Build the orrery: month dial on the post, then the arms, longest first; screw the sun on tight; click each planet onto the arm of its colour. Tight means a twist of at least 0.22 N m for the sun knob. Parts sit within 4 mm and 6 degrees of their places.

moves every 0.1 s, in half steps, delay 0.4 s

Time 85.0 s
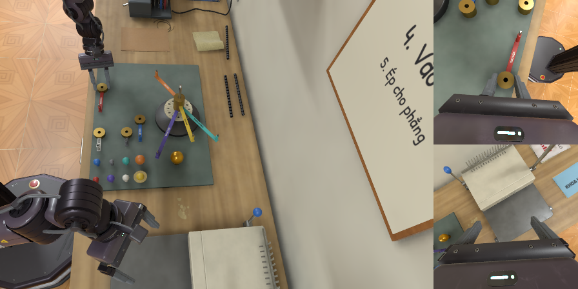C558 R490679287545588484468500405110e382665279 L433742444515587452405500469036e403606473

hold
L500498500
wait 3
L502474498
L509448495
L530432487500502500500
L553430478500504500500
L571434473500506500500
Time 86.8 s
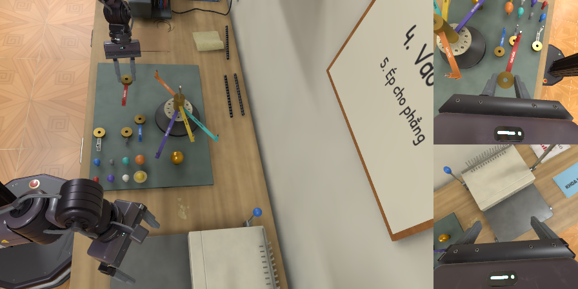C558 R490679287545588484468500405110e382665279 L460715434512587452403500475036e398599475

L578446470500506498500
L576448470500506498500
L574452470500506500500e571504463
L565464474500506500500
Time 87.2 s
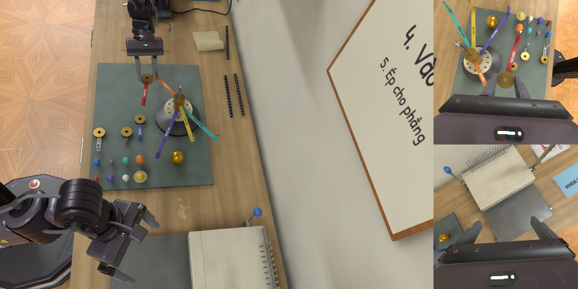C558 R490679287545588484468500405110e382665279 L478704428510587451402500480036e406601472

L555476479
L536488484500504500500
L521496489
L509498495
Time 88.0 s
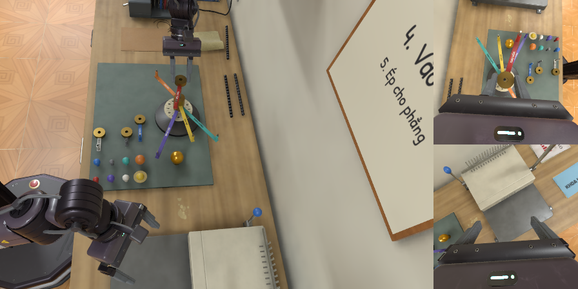C558 R490679287545588484468500405110e382665279 L503692419506587450401499487036e427604459

hold
hold
L495498497
hold
hold
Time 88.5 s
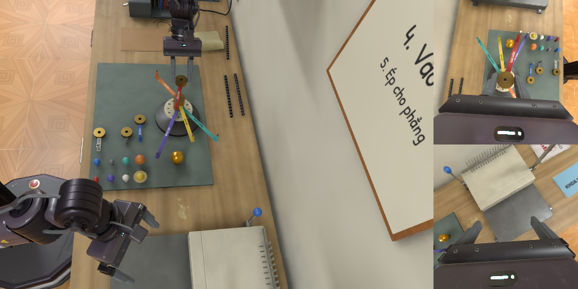C558 R490679287545588484468500405110e382665279 L504692419506587450401500487036e428604459

hold
L496508499
L496520499
L496524499
L496526499
L498538498
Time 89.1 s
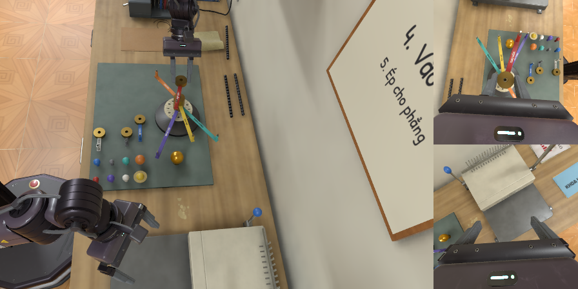C558 R490679287545588484468500405110e382665279 L504692419506587450401500487036e428604459

L496550499
L496548499
L496540499
L496528499
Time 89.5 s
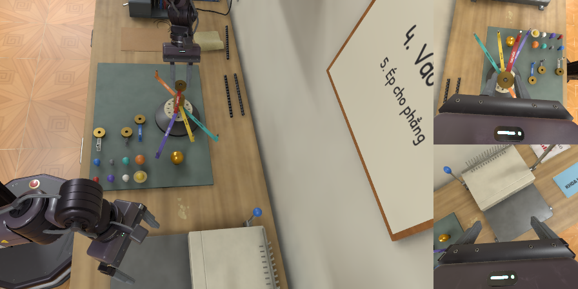C558 R490679287545588484468500405110e382665279 L503699419506587450401500487036e429606458

L495518497500500498516
L496506499
L496500499502500500500
hold
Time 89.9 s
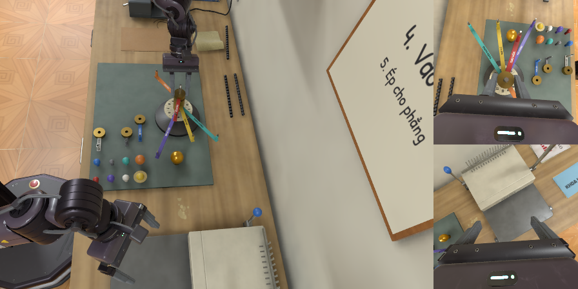C558 R490679287545588484468500405110e382665279 L503709419506587450401500487036e431610455

hold
hold
hold
hold
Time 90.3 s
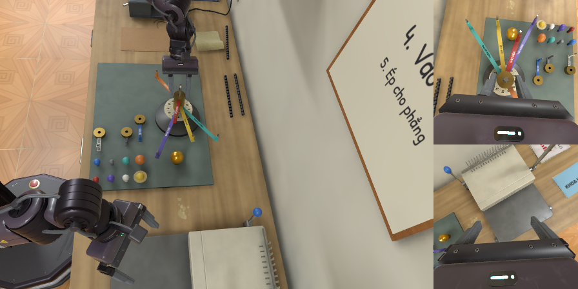C558 R490679287545588484468500405110e382665279 L503711419507587451401500487049e431612454

hold
hold
L498496498
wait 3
L496472499
L491444497
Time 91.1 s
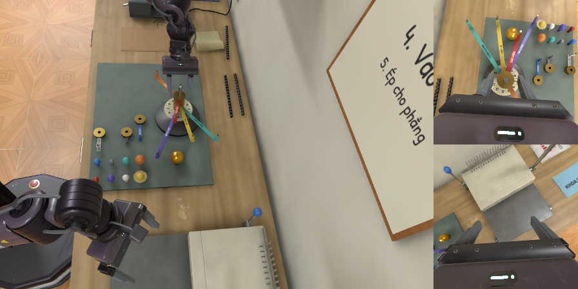C558 R490679287545588484468500405110e382665279 L504711419507587451401500487052e431612454

L483420497500498500500
L470414492500494500500
L446442488500490500500
L425488483500488500500
L427534483498488500500
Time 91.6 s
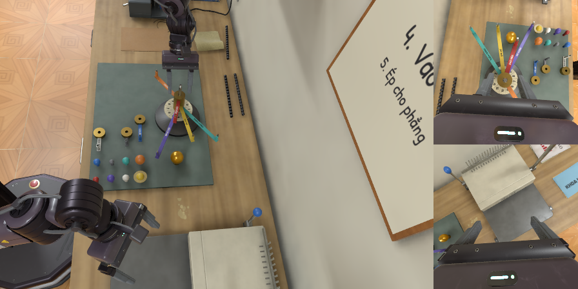C558 R490679287545588484468500405110e382665279 L503703418507587451401500487052e430609457

L435566486498488500500
L443582487500490500500
L448584488500490500500
L448582488500490500500
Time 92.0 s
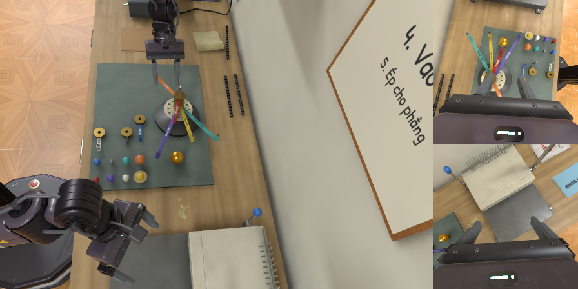C558 R490679287545588484468500405110e382665279 L490695416511587452402501479052e417603467

L448580490500492500500
L460570490500494500500
L473558494500494500500
L485540496
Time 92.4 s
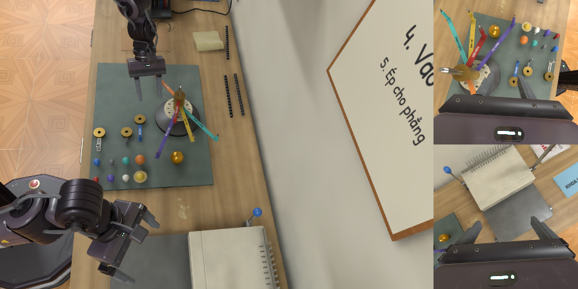C558 R490679287545588484468500405110e382665279 L478713413514587452404500471052e412605469

L492524499e517512489
L496510499
hold
hold
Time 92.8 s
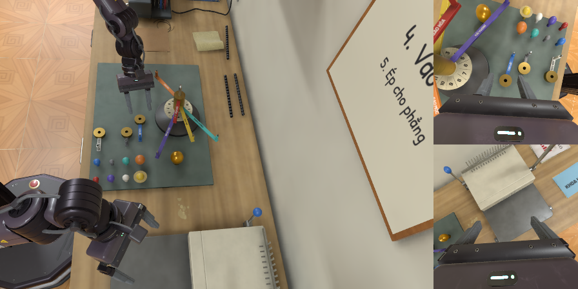C558 R490679287545588484468500405110e382665279 L471728412516587453406499467052e413611468

hold
L500518498
L500538498
L498542498
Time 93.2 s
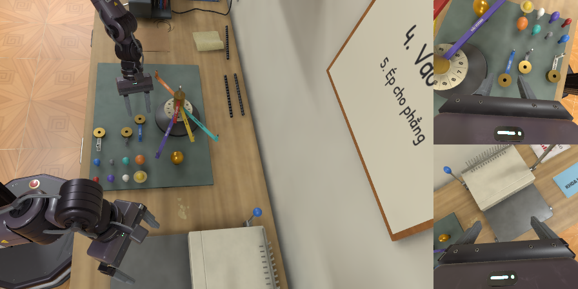C558 R490679287545588484468500405110e382665279 L471731412516587453406500466052e414612467

L498536500
L498526500
L496518499
hold
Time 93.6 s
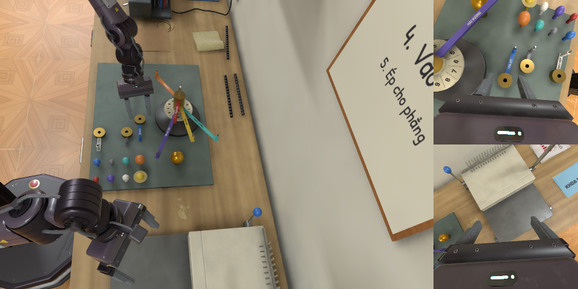C558 R490679287545588484468500405110e382665279 L471736412516587453406499467052e416614465

hold
L498498500500500498472
hold
hold
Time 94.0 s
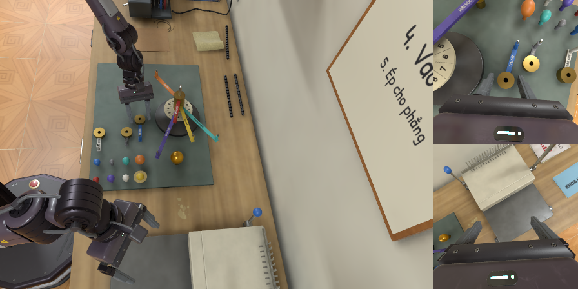C558 R490679287545588484468500405110e382665279 L471742412516587453406500467052e418618462

hold
hold
hold
hold
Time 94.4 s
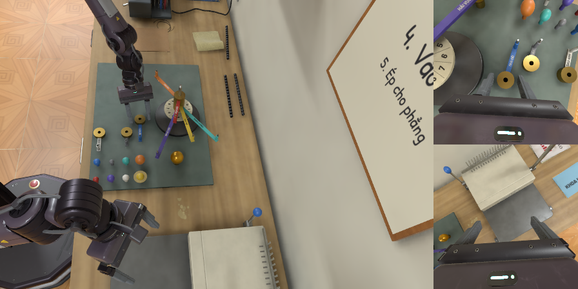C558 R490679287545588484468500405110e382665279 L471742412517586453406500467046e418619462

hold
L502470498500498500500
L506438499
L510414502502496500500
L517400503500492500500
L531398505500488500500
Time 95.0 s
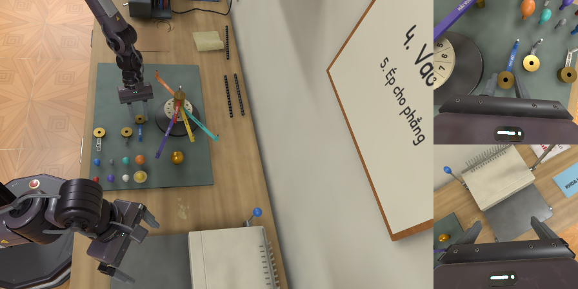C558 R490679287545588484468500405110e382665279 L471741412517587453406500466036e418619462

L546404507500484500500
L556408509500480500500
L562412511500478500500
L565416512498476500500
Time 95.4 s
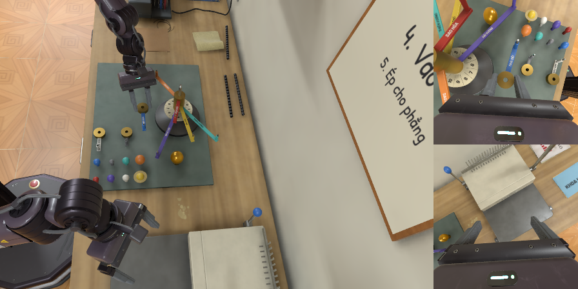C558 R490679287545588484468500405110e382665279 L474722413520587454408501462036e412609468

L565422512498476500500
L563442513500476500500
L558464511502478500500
L544482507500484500500
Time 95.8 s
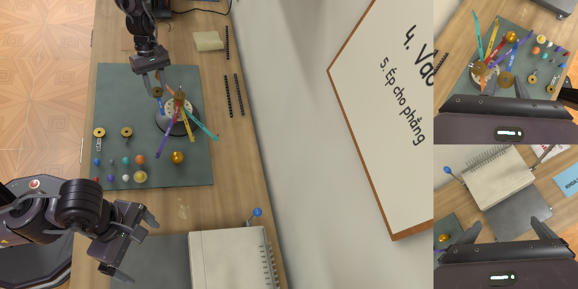C558 R490679287545588484468500405110e382665279 L488702415527587458415500447036e409603471

L527496504500490500500
hold
L500498500
hold
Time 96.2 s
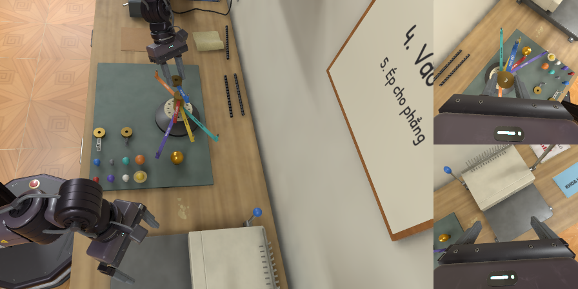C558 R490679287545588484468500405110e382665279 L501692418533587463425500434036e412603469

hold
L497508496
L497520496
L498522498
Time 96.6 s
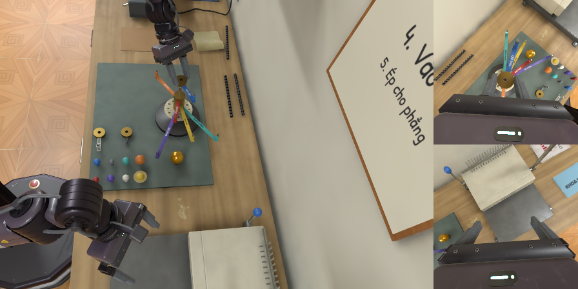C558 R490679287545588484468500405110e382665279 L504692419534587464427500431036e414603468

L496522501
L496528499e515504492
L496536499
L498536498
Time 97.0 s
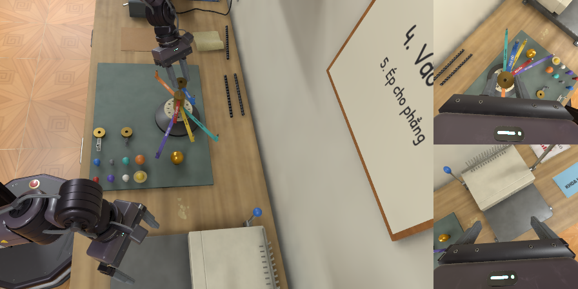C558 R490679287545588484468500405110e382665279 L504695419534587464427500431036e415604468

L498534498
L496524499
L496512499500500498516
L498504498
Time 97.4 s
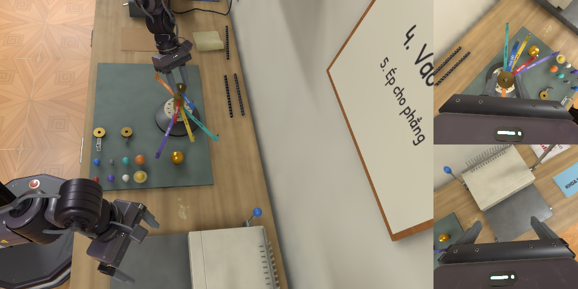C558 R490679287545588484468500405110e382665279 L504702419534587464427500431036e417605467

hold
hold
hold
hold
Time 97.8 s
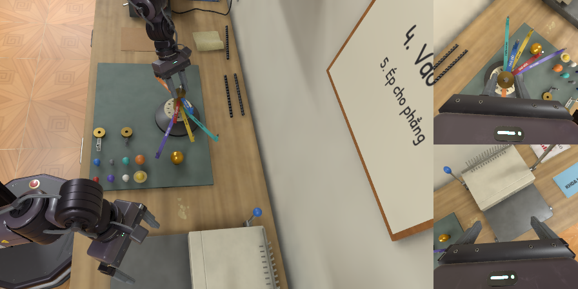C558 R490679287545588484468500405110e382665279 L504707419535586463427500431036e418608465

hold
hold
L494468501
L488446504
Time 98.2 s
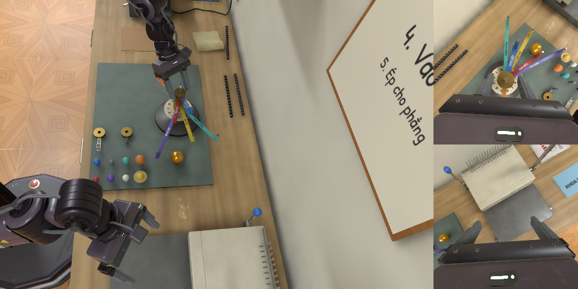C558 R490679287545588484468500405110e382665279 L504708419534586463427500431052e418608465

L460462514
L428492521
L413516499
L410532467
L409538451500502500500
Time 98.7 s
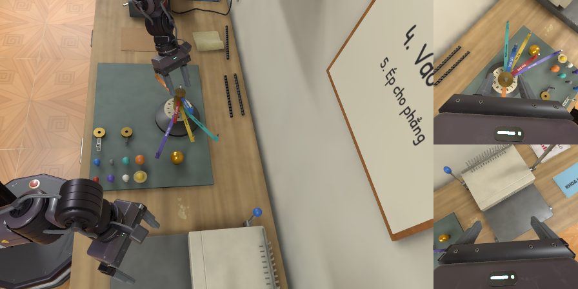C558 R490679287545588484468500405110e382665279 L503702420535586464427500431052e416605467

L411538451
L409540451
L407538452500502500500
L408538454
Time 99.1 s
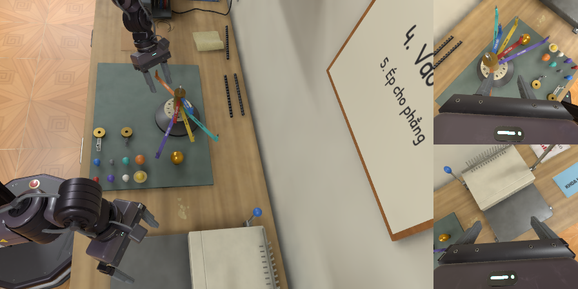C558 R490679287545588484468499405110e382665279 L486705419535586464427500431052e405602472

L408538454500502500500
L410538453
L414538455500502500500
L429540462
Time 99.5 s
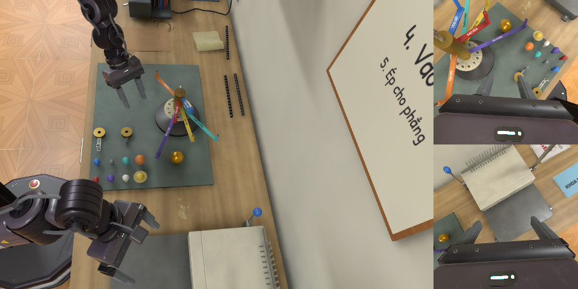C558 R490679287545588484468500405110e382665279 L466713408534587463426500432052e402602473

L447540472
L467534485
L485526492e519518489
L493514497
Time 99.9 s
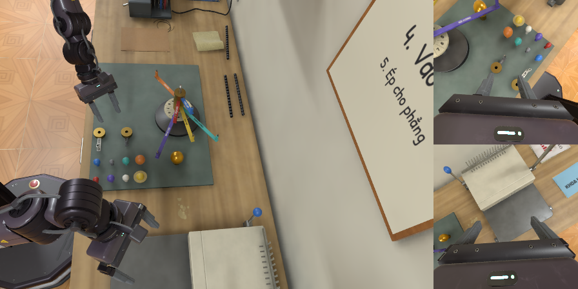C558 R490679287545588484468500405110e382665279 L447722399534587463426500433052e404606472

hold
hold
hold
hold
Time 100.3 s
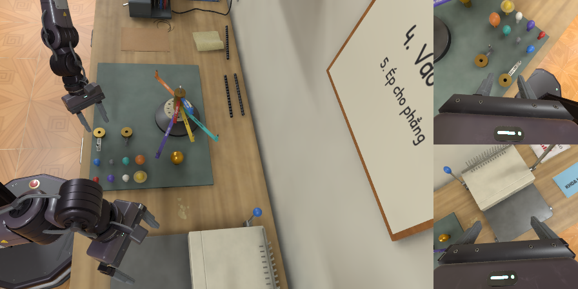C558 R490679287545588484468500405110e383665279 L439730395533587463425500433052e407612470

hold
hold
L500500500
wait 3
L498516500
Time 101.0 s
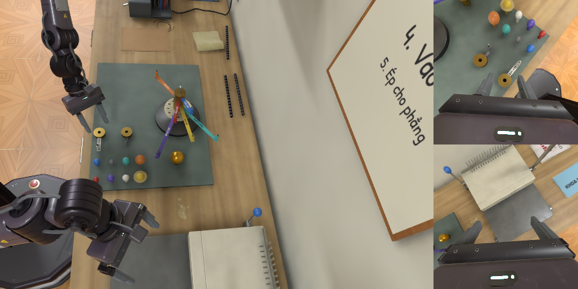C558 R490679287545588484468500405110e382665279 L439731395533587463425500433052e408612470

L498536500
L498542500
L498538500
L498528498
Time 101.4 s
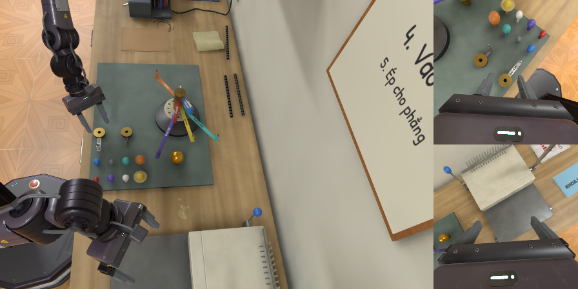C558 R490679287545588484468500405110e382665279 L440731395534587463425500433052e408612470

L498516498
L498506500
L498502500
hold
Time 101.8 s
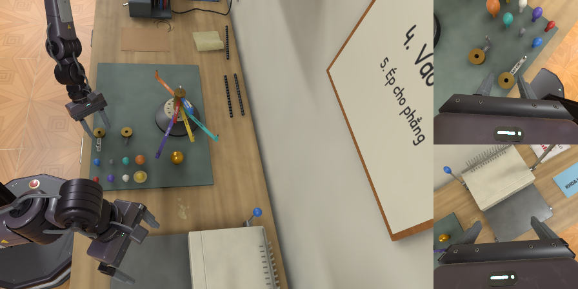C558 R490679287545588484468500405110e382665279 L440740395533587463425500433052e411618467

L498498498500500500472
hold
hold
hold
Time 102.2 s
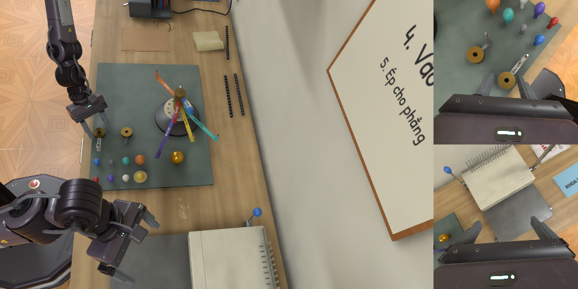C558 R490679287545588484468500405110e382665279 L440742395533587463425500433052e412620466

hold
hold
hold
hold
L502470502500502500500
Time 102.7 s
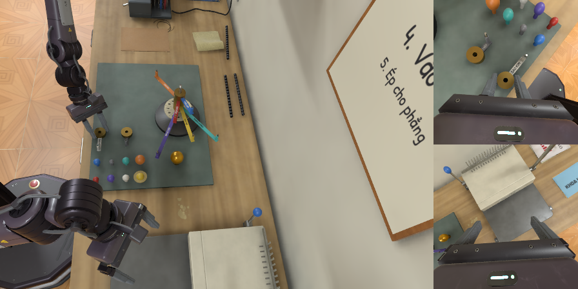C558 R490679287545588484468500405110e382665279 L440742395533587463425500433037e412620466

L513442504500506500500
L536428513500512500500
L558428519500520500500
L573430525500524500500
L579436528500526500500
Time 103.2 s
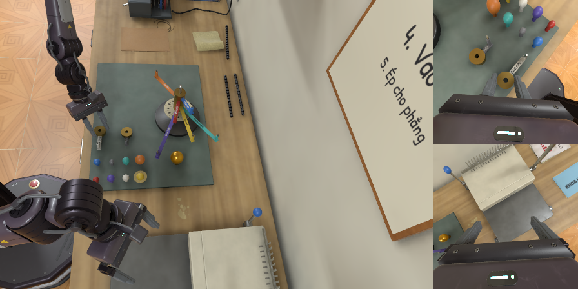C558 R490679287545588484468500405110e382665279 L440738396533587463425500434037e411618467

L580438530500528500500
L579438528500528500500
L579436528500526500500
L579436528500526500500
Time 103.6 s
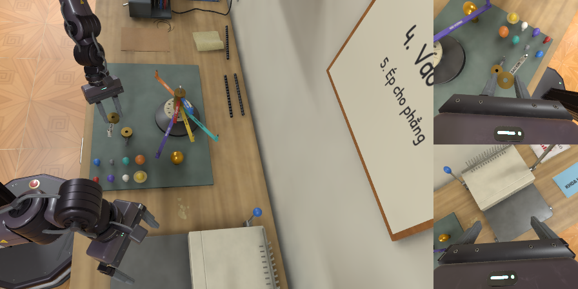C558 R490679287545588484468500405110e382665279 L454723400527587458415500447037e406607471

L579438528500528500500
L581440528500528500500
L579442528502526500500
L577444526502526500500e569494459
